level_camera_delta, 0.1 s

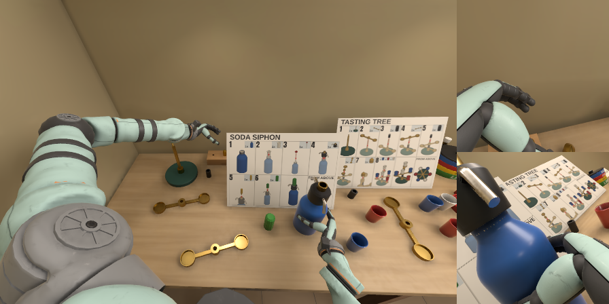R 256 554 313, -47 24 85, 88 1 48, 76, tips 14 -3 104, 19 85 103, 5 85 105. L -63 452 613, 78 63 -1, 1 -2 -100, 71, tips 13 3 104, 18 -81 105, 3 -81 105. Base. Head 34 38. Camera 646, -2 66 75, 100 3 0

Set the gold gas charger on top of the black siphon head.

R500501500500500499485t497549492i499471501m500475498 L493553526502485496499t500500500i500501500m500500500 B500500500
